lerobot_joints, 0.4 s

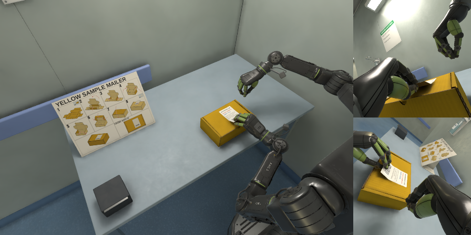R joints 78 38 -69 71 110 -68 -49, 577 -138 918, 3 16 -99, 24 96 16, 0, tips 13 40 123, 22 48 125, 4 49 125, -12 51 122, -28 53 109. L joints 20 2 -64 104 -74 -79 82, 485 -24 886, 88 6 -48, -45 -25 -86, 0, tips 15 -39 124, 21 -50 124, 4 -55 126, -13 -60 121, -28 -49 109. Torso joints 340. Base. Camera 55 576 1687, 58 -32 -75, -53 -84 -5
{"right_j1.pos": 78.0, "right_j2.pos": 37.8, "right_j3.pos": -68.6, "right_j4.pos": 70.9, "right_j5.pos": 110.4, "right_j6.pos": -67.9, "right_j7.pos": -49.5, "right_grip.pos": 0, "right_thumb_x.pos": 13.3, "right_thumb_y.pos": 39.6, "right_thumb_z.pos": 122.7, "right_index_x.pos": 21.6, "right_index_y.pos": 48.1, "right_index_z.pos": 124.9, "right_middle_x.pos": 4.0, "right_middle_y.pos": 49.2, "right_middle_z.pos": 124.5, "right_ring_x.pos": -12.1, "right_ring_y.pos": 51.1, "right_ring_z.pos": 121.9, "right_little_x.pos": -28.0, "right_little_y.pos": 53.2, "right_little_z.pos": 109.3, "left_j1.pos": 20.4, "left_j2.pos": 2.5, "left_j3.pos": -63.9, "left_j4.pos": 104.4, "left_j5.pos": -73.9, "left_j6.pos": -79.2, "left_j7.pos": 81.8, "left_grip.pos": 0, "left_thumb_x.pos": 15.1, "left_thumb_y.pos": -39.1, "left_thumb_z.pos": 123.8, "left_index_x.pos": 20.7, "left_index_y.pos": -49.5, "left_index_z.pos": 124.4, "left_middle_x.pos": 4.4, "left_middle_y.pos": -55.1, "left_middle_z.pos": 126.1, "left_ring_x.pos": -12.6, "left_ring_y.pos": -59.5, "left_ring_z.pos": 121.1, "left_little_x.pos": -27.8, "left_little_y.pos": -49.2, "left_little_z.pos": 109.4, "t1.pos": 339.9, "forward.pos": 0.0, "left.pos": 0.0, "turn_left.pos": 0.0}

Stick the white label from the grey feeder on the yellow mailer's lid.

{"right_j1.pos": 78.0, "right_j2.pos": 34.8, "right_j3.pos": -69.4, "right_j4.pos": 72.9, "right_j5.pos": 107.8, "right_j6.pos": -65.4, "right_j7.pos": -44.9, "right_grip.pos": 1, "right_thumb_x.pos": 14.1, "right_thumb_y.pos": 42.1, "right_thumb_z.pos": 122.1, "right_index_x.pos": 22.4, "right_index_y.pos": 50.5, "right_index_z.pos": 125.0, "right_middle_x.pos": 4.1, "right_middle_y.pos": 49.0, "right_middle_z.pos": 124.4, "right_ring_x.pos": -12.1, "right_ring_y.pos": 51.4, "right_ring_z.pos": 121.9, "right_little_x.pos": -28.0, "right_little_y.pos": 53.2, "right_little_z.pos": 109.3, "left_j1.pos": 20.4, "left_j2.pos": 2.5, "left_j3.pos": -63.8, "left_j4.pos": 104.6, "left_j5.pos": -73.8, "left_j6.pos": -79.2, "left_j7.pos": 81.7, "left_grip.pos": 0, "left_thumb_x.pos": 15.3, "left_thumb_y.pos": -45.4, "left_thumb_z.pos": 121.8, "left_index_x.pos": 20.4, "left_index_y.pos": -44.3, "left_index_z.pos": 122.1, "left_middle_x.pos": 4.4, "left_middle_y.pos": -53.8, "left_middle_z.pos": 125.5, "left_ring_x.pos": -12.6, "left_ring_y.pos": -59.3, "left_ring_z.pos": 121.1, "left_little_x.pos": -27.8, "left_little_y.pos": -49.1, "left_little_z.pos": 109.4, "t1.pos": 339.9, "forward.pos": 0.0, "left.pos": 0.1, "turn_left.pos": 0.0}
